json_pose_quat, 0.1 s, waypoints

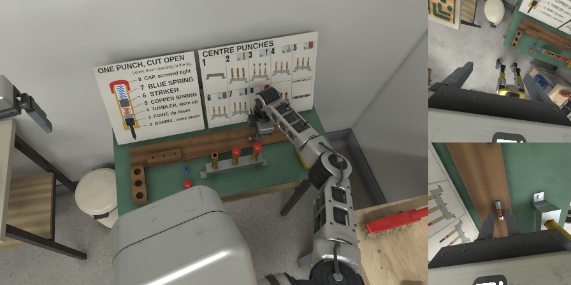R 571 -326 53, 0 3 -100, -99 11 0, 24. L 472 254 540, 0 0 -100, 0 -100 0, 110. Base. Camera 102 -10 1024, 44 -14 -89, -31 -95 0
{"right": {"position": [0.571, -0.326, 0.053], "rotation": [0.012, -0.666, 0.746, 0.010], "gripper": 0.024}, "left": {"position": [0.472, 0.254, 0.540], "rotation": [0.000, 1.000, 0.000, 0.000], "gripper": 0.110}, "base": [0.000, 0.000, 0.000]}

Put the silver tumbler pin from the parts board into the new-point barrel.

{"right": {"position": [0.568, -0.335, 0.043], "rotation": [0.012, -0.665, 0.747, 0.011]}, "left": {"position": [0.473, 0.254, 0.540]}}
